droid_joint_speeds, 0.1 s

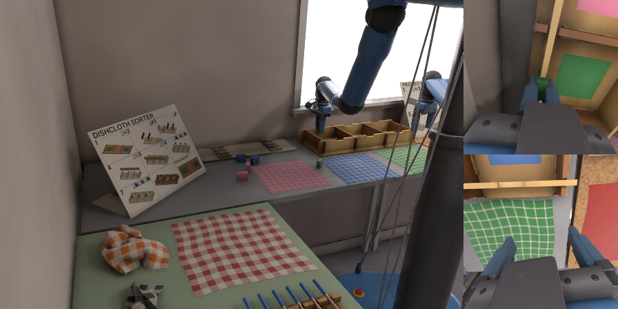R joints -8 7 106 0 -112 -22, 464 -164 112, 0 0 -100, 50 -86 0, 93. L joints 8 21 77 0 -98 -77, 561 283 66, 1 0 -100, -94 -35 0, 15. Torso joints 741. Base. Camera -1168 651 629, 92 4 -38, 4 -100 0

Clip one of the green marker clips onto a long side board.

[0.00, 0.00, 0.00, 0.00, 0.00, 0.00, 0.02, 0.00, 0.00, 0.00, -0.01, -0.01, 0.01, 0.68, 0.001, 0.000, 0.000, 0.00]
